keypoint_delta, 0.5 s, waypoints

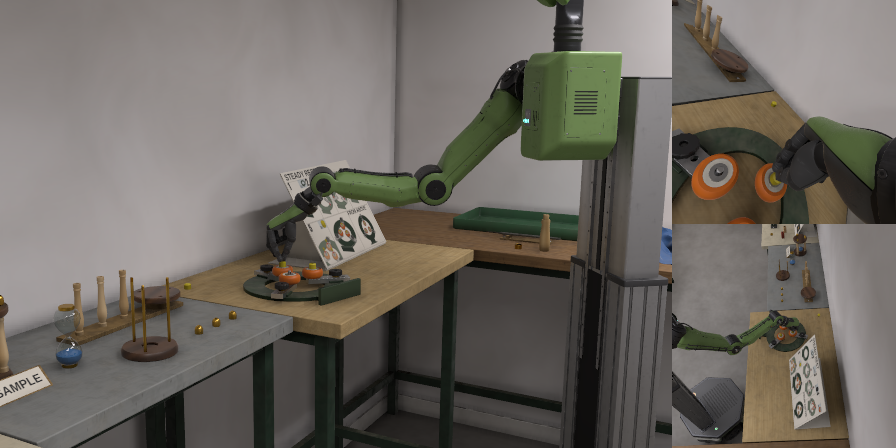R -138 461 2010, 0 100 0, -99 0 11, 0, tips 15 43 123, 24 50 125, 6 50 124, -10 43 56. Base. Camera 537, 0 18 98, 100 -1 0

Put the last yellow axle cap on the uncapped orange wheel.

R519499481518503504451496504t500479501i499521500m500521501r500497509 B500500500
